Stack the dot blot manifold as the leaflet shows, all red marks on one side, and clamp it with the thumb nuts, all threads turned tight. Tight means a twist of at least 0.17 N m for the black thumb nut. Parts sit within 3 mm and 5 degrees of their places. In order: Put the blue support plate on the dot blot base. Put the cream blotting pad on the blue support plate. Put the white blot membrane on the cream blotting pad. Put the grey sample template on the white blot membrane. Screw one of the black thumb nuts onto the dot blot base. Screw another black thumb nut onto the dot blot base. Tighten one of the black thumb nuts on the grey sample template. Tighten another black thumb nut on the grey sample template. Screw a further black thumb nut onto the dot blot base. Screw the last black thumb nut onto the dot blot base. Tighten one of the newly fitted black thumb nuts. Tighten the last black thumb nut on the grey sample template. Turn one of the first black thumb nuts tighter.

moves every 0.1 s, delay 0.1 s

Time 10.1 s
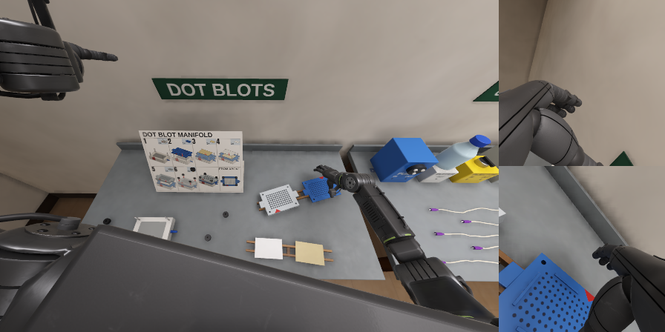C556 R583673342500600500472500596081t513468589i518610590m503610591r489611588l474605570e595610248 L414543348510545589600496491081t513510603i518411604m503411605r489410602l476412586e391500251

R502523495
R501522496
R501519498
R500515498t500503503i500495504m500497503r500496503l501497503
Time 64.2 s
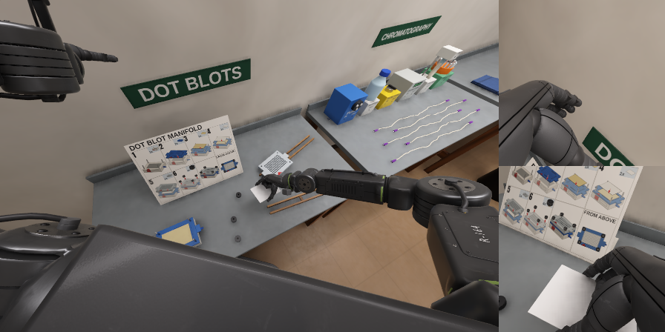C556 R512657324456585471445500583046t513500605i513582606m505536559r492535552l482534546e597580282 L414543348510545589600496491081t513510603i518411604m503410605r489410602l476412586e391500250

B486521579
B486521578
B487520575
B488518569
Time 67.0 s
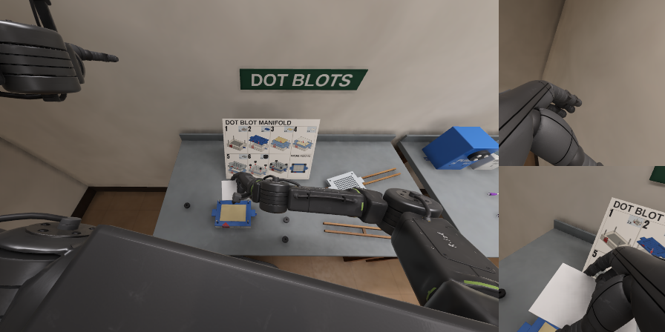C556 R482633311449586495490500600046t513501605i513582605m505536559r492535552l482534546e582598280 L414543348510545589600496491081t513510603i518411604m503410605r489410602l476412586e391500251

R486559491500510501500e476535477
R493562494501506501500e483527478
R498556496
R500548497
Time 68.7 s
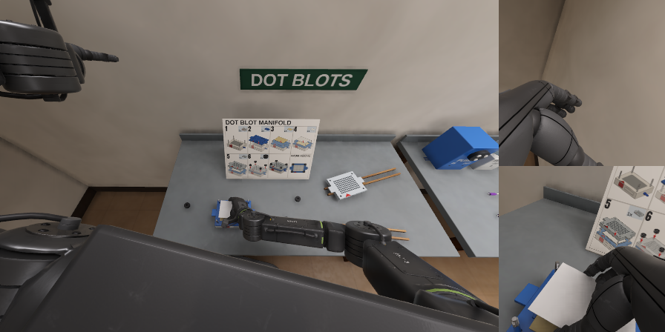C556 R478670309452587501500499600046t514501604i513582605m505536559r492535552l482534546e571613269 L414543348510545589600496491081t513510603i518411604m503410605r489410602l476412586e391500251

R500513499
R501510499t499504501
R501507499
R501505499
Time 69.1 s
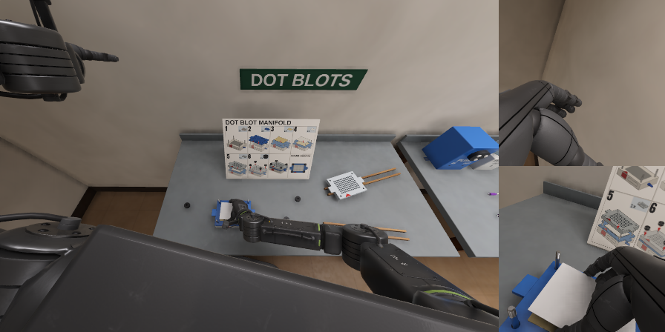C556 R478674309451587501500499600046t513501605i513582606m505536559r492535552l482534546e570614267 L414543348510545589600496491081t513510603i518411604m503410605r489410602l476412586e391500252

hold
R501502499
hold
hold
R500501499t499503500i500497501
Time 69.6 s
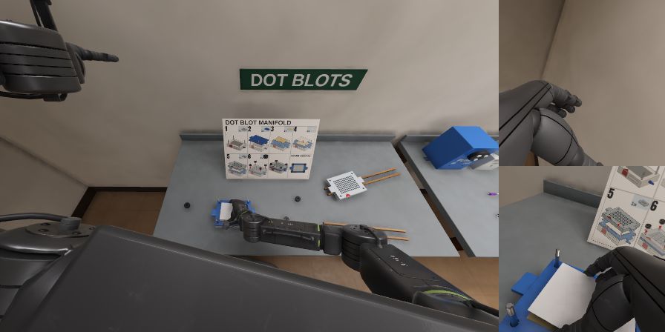C556 R478675309451587500500499600046t514500605i513582606m505536559r492535552l482534546e569614267 L414543348510545589600496491081t513510603i518411604m503410605r489410602l476412586e391500252

R499500499t499501500i500499500
Rt500499500i500501500
R500497499t500499500
R501486499t500498500i500502500
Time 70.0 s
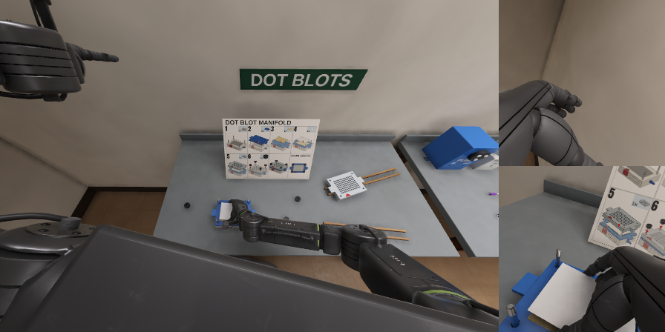C556 R478675309451587500500499600048t514499605i512584605m505536559r492535552l482534546e569614267 L414543348510545589600496491081t513510603i518411604m503410605r489410602l476412586e391500252

R501473499t500497500i500502499e508492509
R501463499500500500500t500493499i500505498m500500501l500500501e510488512
R501462499t499493499m500500502r500500502e509488513
R500473498t499494499m500500503l500499502
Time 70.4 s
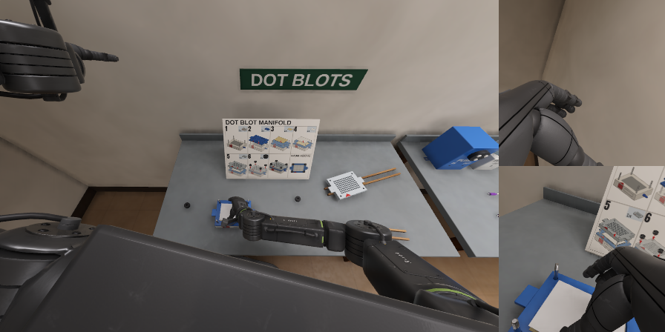C556 R478665309452587501500499600055t514493604i512585605m505536559r492535552l482534547e572611270 L414543348510545589600496491081t513510603i518411604m503410605r489410602l476412586e391500252

Rl500499502
Rm500500502r500500501l500499502
Rt500499500
Rr500499501
Rt500502501i500497501r500499501
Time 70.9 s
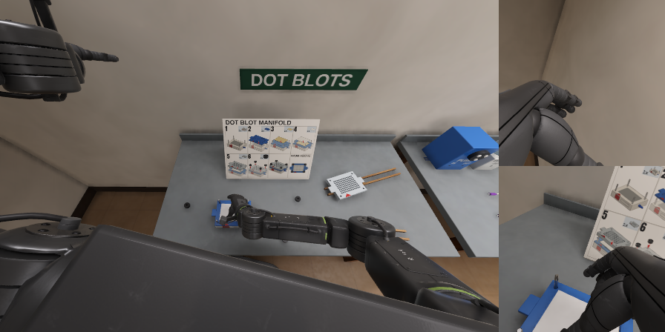C556 R478661309452588500500499600059t513490603i512585605m505536562r492534555l482533549e573611271 L414543348510545589600496491081t513510603i518411604m503410605r489410602l476412586e391500251

R502504499t500508501i500492500
R502508499t500512501i500489500
R502511500t500511501i500491500
R502512500t500508500i500491500
R502512500t500506499i500496500
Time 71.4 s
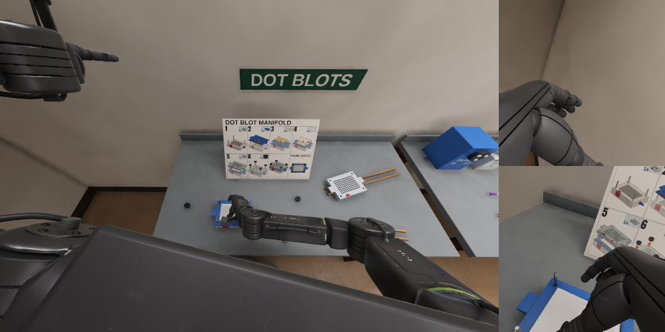C556 R478664309452588500500499600041t513502605i512574606m505536562r492534555l482533549e572611270 L414543348510545589600496491081t513510603i518411604m503410605r489410602l476412586e391500251

R502512499t500508499
R502511500t500499500
R502511500t500501500i501495500m500500499r500500499l501500499
R502511500t500501500i500498500m500501500r500500501l501500501
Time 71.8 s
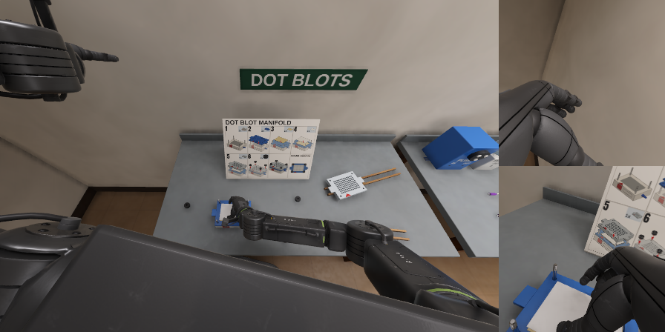C556 R478668309452587500500499600034t513507605i512570606m505536562r492534555l482533549e572613269 L414543348510545589600496491081t513510603i518411604m503410605r489410602l476412586e391500251

R503512500499500500500i500498500e498500500
R502512499t500503500m500500501r500500501e497500501
R502512499i500497500m500499500r500500499l500501500
R500510499t500503500i500496500m500500498r500500498l500500498
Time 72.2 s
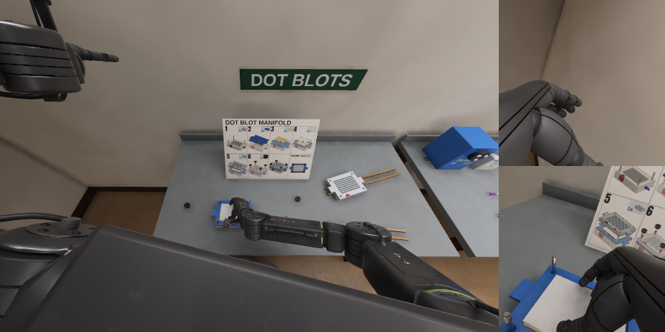C556 R479673310452587500500500600031t513509605i513567606m505537562r492534556l482532550e571613269 L414543348510545589600496491081t513510603i518411604m503410605r489410602l476412586e391500252

R500507499t500501500i500499500m499500500r499500500l500500499
R501504499t499501500i500502500m500500501r500500501l500500501
R501505499t499501500i500503500m500500501r500500501l500500501
Rt498501500i499503500
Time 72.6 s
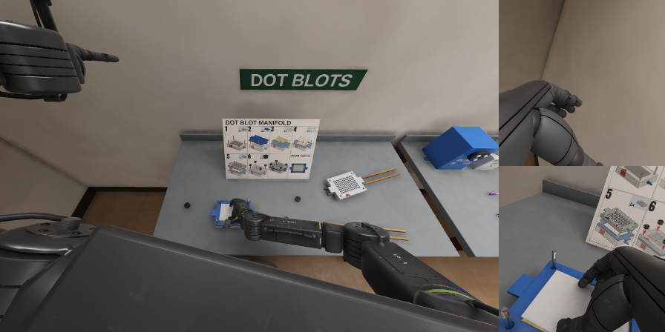C556 R479674310451587500500500600028t514510605i513566605m505536562r492534556l482533550e570613269 L414543349510545589600496491081t513510603i518411604m503410605r489410602l476412586e391500252

Ri499504500
hold
R501504499500499499500t496501500
R502504498500498499500t496501499i498504500
hold
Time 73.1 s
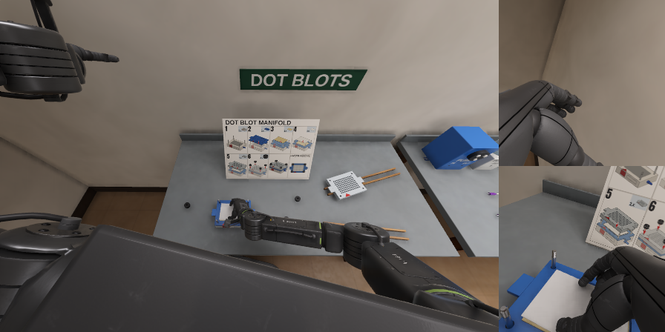C556 R479674310451587499499500600029t515511605i513567605m505537562r492534556l482533550e570613269 L414543349510545589600496491081t513510603i518411604m503410605r489410602l476412586e391500252

Rt495501499
R502504499
R502503499i498502500
R502500499t495500500
R502493499500500500500i498501500
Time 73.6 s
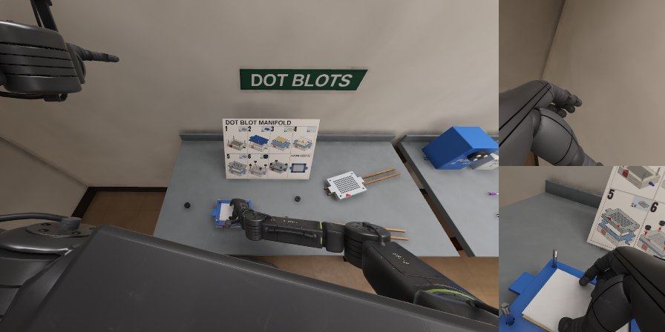C556 R479674310452588499498500600028t513512604i512569605m505537562r492534556l482533550e571613269 L414543349510545589600496491081t513510603i518411604m503410605r489410602l476412586e391500252

R502484500
R501469499t498500501i500499500e509490510
R501460499t502500501i501498500
R501467498t503500500
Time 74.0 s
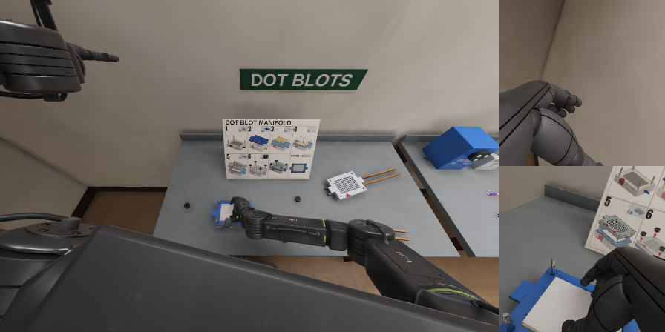C556 R480666309452588499498500600029t509511605i511569605m505537562r492534556l482533550e574611271 L414543348510545589600496491081t513510603i518411604m503410605r489410602l476412586e391500251

Rt503500500i501499500
R500494498
hold
hold
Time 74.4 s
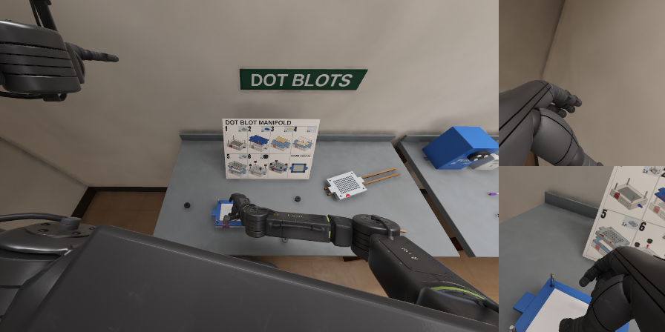C556 R479661309452588499498500600028t512511604i512568605m505537562r492534556l482533550e575609272 L414543348510545589600496491081t513510603i518411604m503410605r489410602l476412586e391500251

R500506500
R500513500
R500519500
R500520499
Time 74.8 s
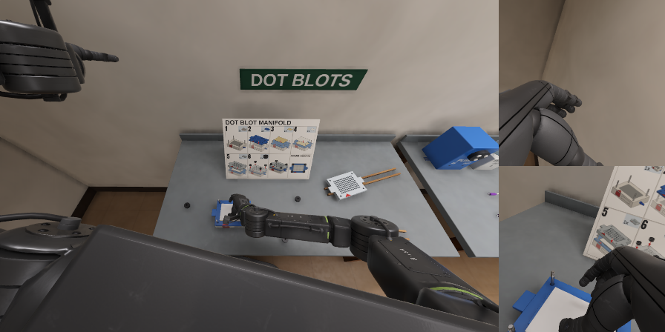C556 R479665309452588499498500600028t512511604i512568605m505537562r492534556l482533550e574611271 L414543348510545589600496491081t513510603i518411604m503410605r489410602l476412586e391500251

R500520500
R500519500e494504498
R500517499
R501514499
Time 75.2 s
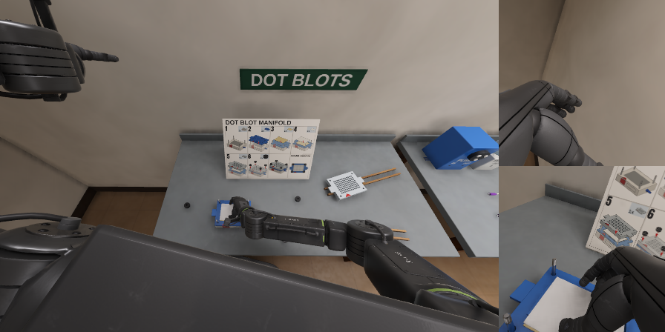C556 R479672310452588499498500600028t512511604i512568605m505537562r492534556l482533550e572612270 L414543348510545589600496491081t513510603i518411604m503410605r489410602l476412586e391500251

R501510499
R501507499
R500504499
R500504499
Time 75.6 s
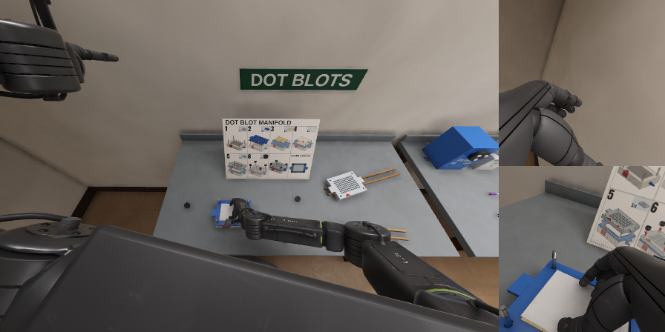C556 R479674310451587499498500600028t514511605i513568605m505537562r492534556l482533550e571613269 L414543348510545589600496491081t513510603i518411604m503410605r489410602l476412586e391500252

R500504499
Rt498499500i500499500
R501504498
R502504498500499500500
R502504497500498500500t497500500
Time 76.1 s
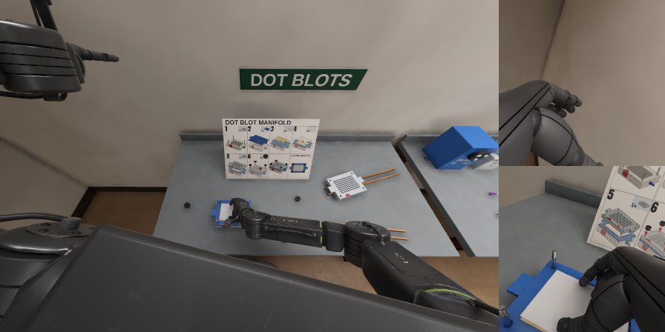C556 R479674310451587499497500600029t514511604i513568605m505537562r492534556l482533550e571613269 L414543349510545589600496491081t513510603i518411604m503410605r489410602l476412586e391500252

hold
Rt496499500i499499500
Rt495499500
hold
Rt494498500
hold
R502504498t493498500
R502503498500499499500i499498501
hold
R502503498500498499500t492498499i499497500
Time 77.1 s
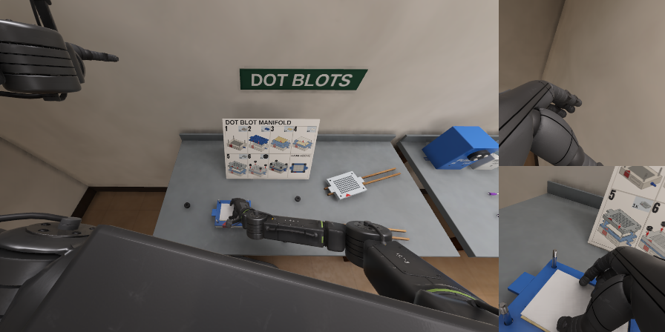C556 R479674310451587498495500600028t514512605i513568606m505537562r492534556l482533550e572612269 L414543349510545589600496491081t513510603i518411604m503410605r489410602l476412586e391500252

R502503498t493498499
Rt496499500i500499500
Rt499504500i500497500r500500499
Rt500503500i500499500m500500499r500500498l500500499
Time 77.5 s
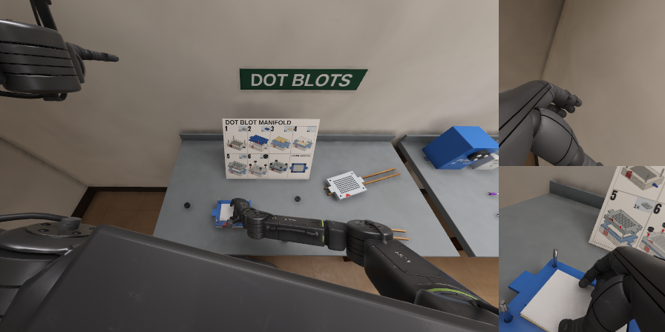C556 R480674310452588497494500600028t513511604i513566606m505537562r492534555l482533550e572612270 L414543349510545589600496491081t513510603i518411604m503410605r489410602l476412586e391500252

Rm500500498l500500498
Rt500502500
Rt499501500i500500499
R502502499500499500500
Rt499500500m500500501l500500501
R502501499500498500500
R502501499500498500500i500501501r500500501
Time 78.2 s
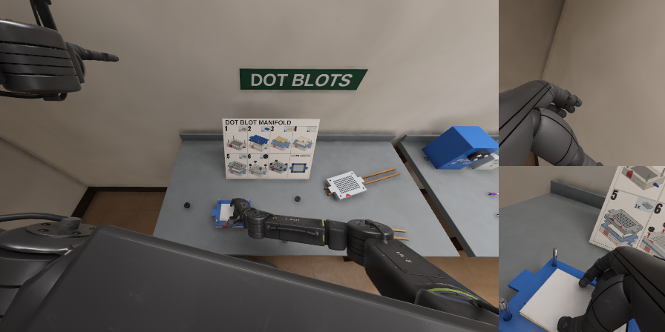C556 R480674310452587496493500600027t514512604i513566605m505537561r492534554l482533549e572612270 L414543349510545589600496491081t513510603i518411604m503410605r489410602l476412586e391500252

hold
hold
hold
hold
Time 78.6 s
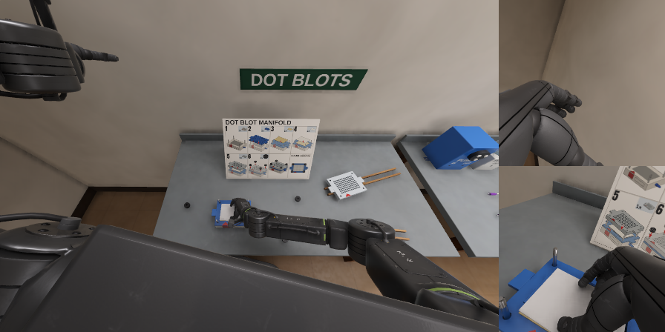C556 R480674310452587496491500600027t514512604i513566605m505537561r492534555l482533549e573611270 L414543349510545589600496491081t513510603i518411604m503410605r489410602l476412586e391500252

hold
R501501499500499500500
R502501499500498500500
hold
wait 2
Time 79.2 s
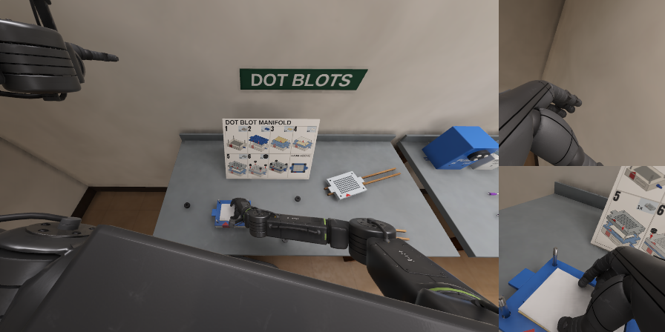C556 R480674310452587495489500599027t514512604i513566606m505537561r492534555l482533549e573611270 L414543349510545589600496491081t513510603i518411604m503410605r489410602l476412586e391500252

hold
R501501498503499500500
R501501498505500500500
R502501498505500499500
Rt498499500m500500501r500500501l500500501
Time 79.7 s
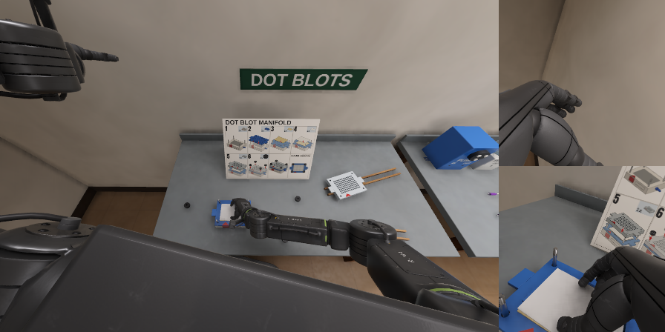C556 R481674310452588498489496599027t515512604i513567606m505537561r492534555l482533549e574612269 L414543348510545589600496491081t513510603i518411604m503410605r489410602l476412586e391500252

R502501499502500500500t497499500
R502501499t496498500
R502501499501500500500
Rt495498500
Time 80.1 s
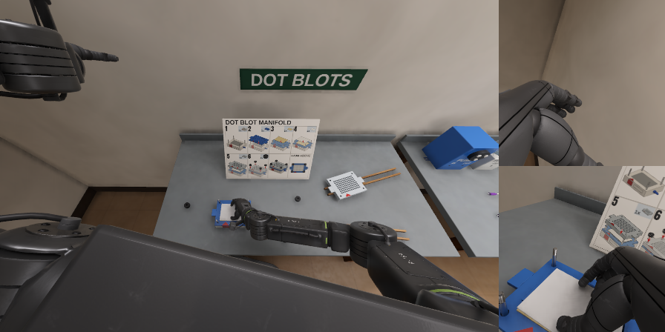C556 R481674309452588499489495599027t515512604i513567606m505537562r492534555l482533550e574612269 L414543349510545589600496491081t513510603i518411604m503410605r489410602l476412586e391500252

Rt494498500
hold
Rt494498500
hold
Rt494498500
R501500499
R501498499t494498500
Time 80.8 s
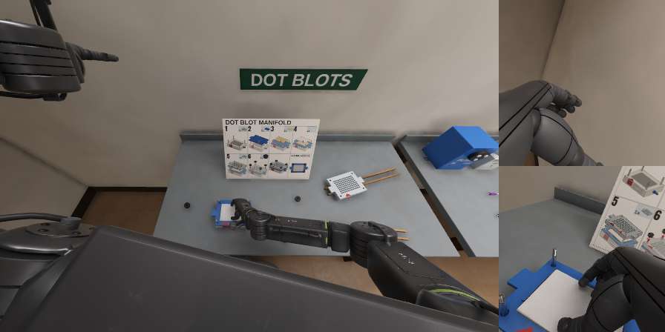C556 R481674309452588499489495599028t513511604i513567606m505537562r492534555l482533550e574612269 L414543349510545589600496491081t513510603i518411604m503410605r489410602l476412586e391500252

R501493499t494498500
R501487499e503494506
R501479499t499499500
R500473499t504501500
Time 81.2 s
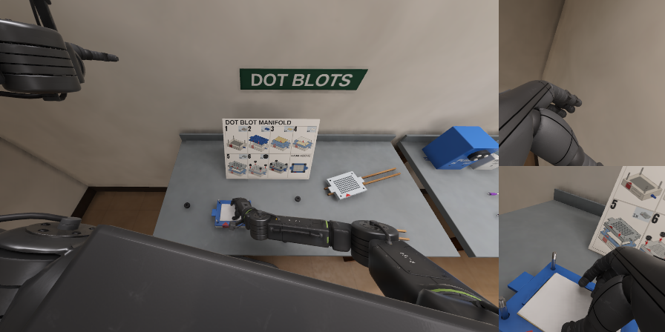C556 R481670309452588500489494599030t508510604i513567606m505537562r492534555l482533550e575611270 L414543348510545589600496491081t513510603i518411604m503410605r489410602l476412586e391500251

R500472499
R500476499
R501485499t502501500
R501492499
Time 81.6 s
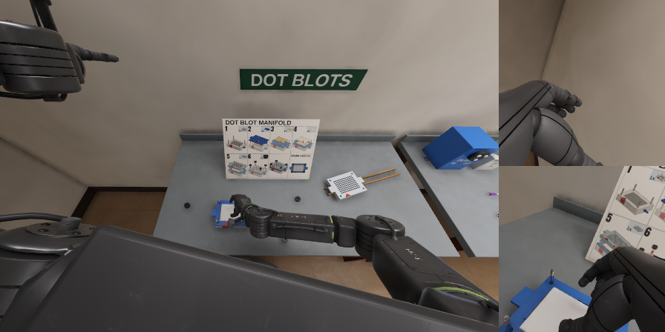C556 R481662309452588500489494599029t512511604i513567606m505537562r492534555l482533550e577608272 L414543348510545589600496491081t513510603i518411604m503410605r489410602l476412586e391500251

hold
hold
hold
R501491499503501500500
R501481498507502500500e503499500
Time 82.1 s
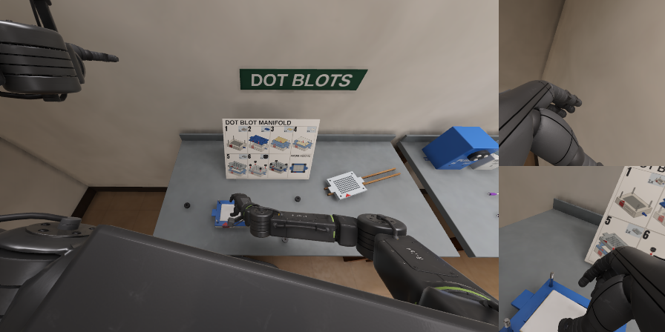C556 R481661309452588500489494599028t513511605i513567606m505537562r492534555l482533550e577608272 L414543348510545589600496491081t513510603i518411604m503410605r489410602l476412586e391500251

R501471497513503501500e504502496
R500466496518504501500e503504492
R500462496521505502500e501507489
R500460496522506502500e499507490
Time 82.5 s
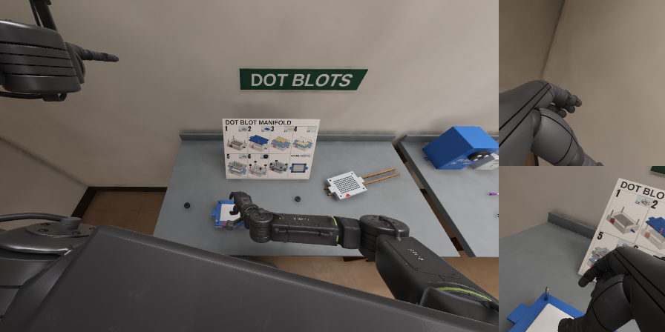C556 R481652309452586515493479598028t513511605i513567606m505537562r492534555l482533550e579609270 L414543348510545589600496491081t513510603i518411604m503410605r489410602l476412586e391500251

R500461496522506502500
R500463496522506502500
R500469496520505502500e495511487
R500477497517504501500e495513483
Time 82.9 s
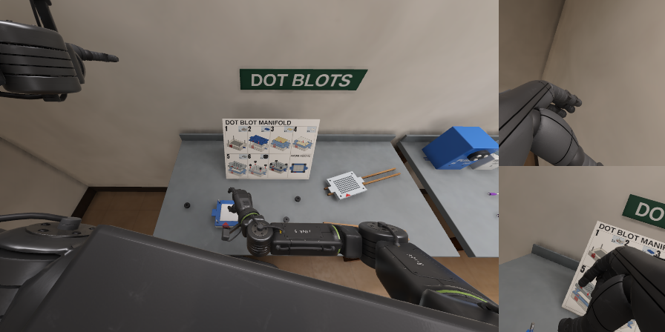C556 R481638309452578539500455589028t513511605i513567606m505537562r492534555l482533550e578612266 L414543348510545589600496491081t513510603i518411604m503410605r489410602l476412586e391500252

R500485497513503501500e496512482
R500491498509502501500e496510484
Re498506489
R501498499
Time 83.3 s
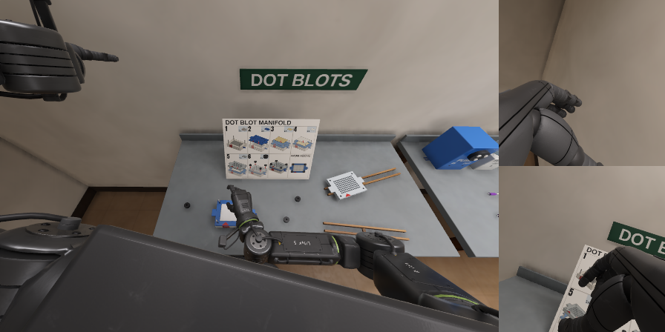C556 R481633309453571552503443582028t513511605i513567606m505537562r492534555l482533550e577615261 L414543348510545589600496491081t513510603i518411604m503410605r489410602l476412586e391500252

R501499499501500500500
hold
hold
hold
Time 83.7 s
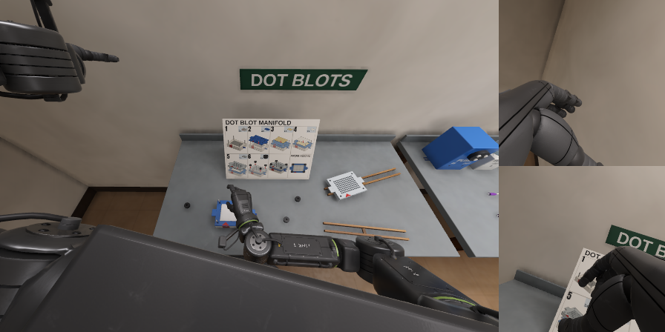C556 R481633309453571552503442581028t513511605i513567606m505537562r492534555l482533550e577616261 L414543348510545589600496491081t513510603i518411604m503410605r489410602l476412586e391500252

hold
Rt500499500i500503500m500500501
Rt500489500i500512498m499503510r500500505l501500501
Rt499476498i502529493m498523530r498507524l501499512
Rt500464488i504536486m498555532r496540541l497518534
Rt500469485i504528488m499567518r493568530l492552533
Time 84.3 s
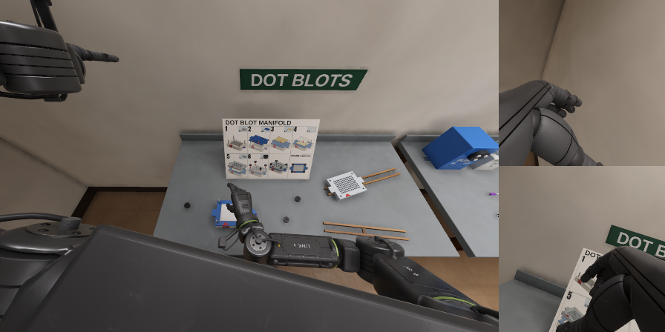C556 R481633309453571552503442581059t512495604i514586602m504546583r493535571l483531557e577616261 L414543349510545589600496491081t513510603i518411604m503410605r489410602l476412586e391500252

Rt499482488i503514492m500550501r499569508l489570508
Rt498492493i502507495r500543492l495554489
Rt500496497i501504497m500510496r504516492
Rt501498498m500506497r502506496l502508493
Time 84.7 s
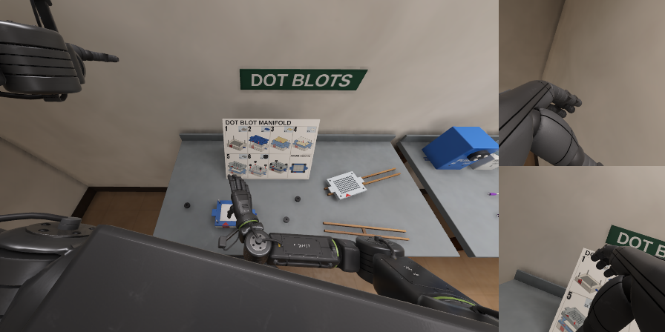C556 R481633309453571552503442581081t511470591i518608591m503606593r487607590l473599576e577616261 L414543348510545589600496491081t513510603i518411604m503410605r489410602l476412586e391500252

B502498499
Rl500503497 B506491495
Rl499502497 B513481490
B520470485
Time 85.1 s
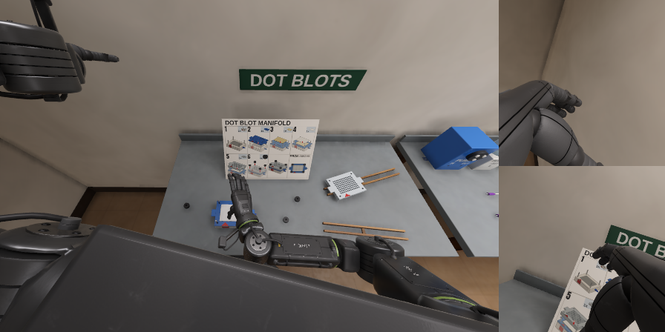C556 R482633309453571553503442581081t512469589i518610590m503611591r489611588l474604571e581616261 L414544349510545589599495491081t513510603i518411604m503410605r489410602l476412586e395500254

Rl500501499 B526461481
B530453478
B534448475
B536444473
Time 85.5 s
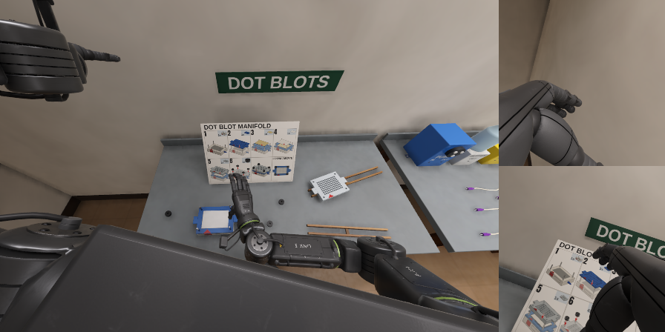C556 R482633309453571552503442581081t512469589i518610590m503611591r489611588l474605570e581616261 L415543348510545589600496491081t513510603i518411604m503410605r489410602l476412586e395500254

B537443472
B536444473
B535447474
B532452476
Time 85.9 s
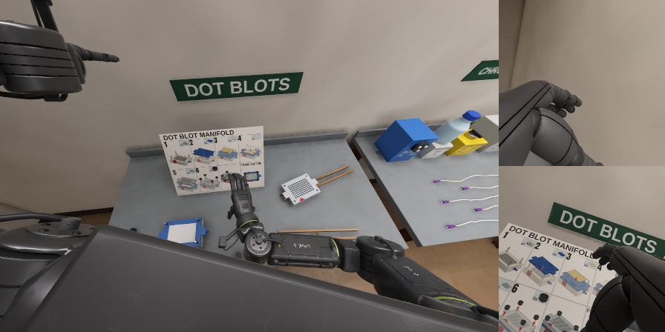C556 R481633309452571552503442581081t512469589i518610590m503611591r489611588l474606569e580616261 L414543348510545589600496491081t513510603i518411604m503410605r489410602l476412586e394500253

B527459479
B521467484
B515477489
B509487494
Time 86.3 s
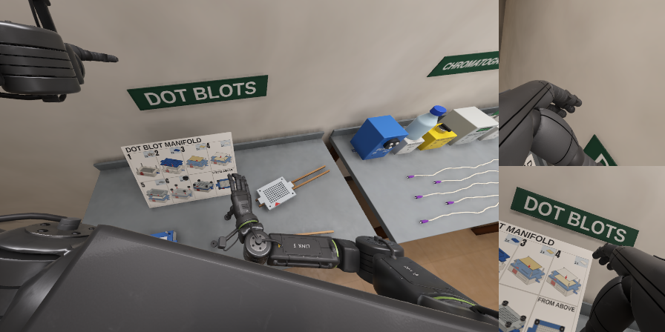C556 R480633309452571552504442581081t512469589i518610590m503611591r489611588l474606569e576616260 L413543348510545589600496491081t513510603i518411604m503410605r489410602l476412586e390500251

hold
hold
hold
hold
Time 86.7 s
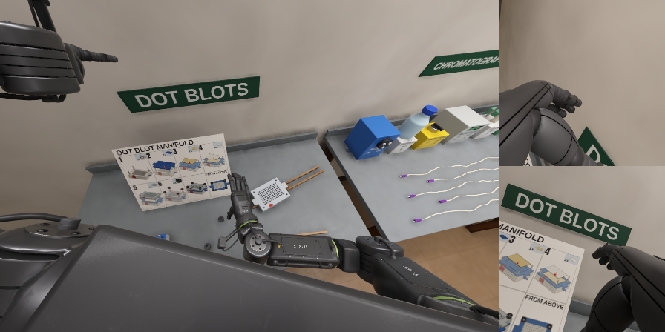C556 R481633309453571552503442581081t512469589i518610590m503611591r489611588l474606569e577616261 L414543348510545589600496491081t513510603i518411604m503410605r489410602l476412586e391500251

hold
hold
hold
hold
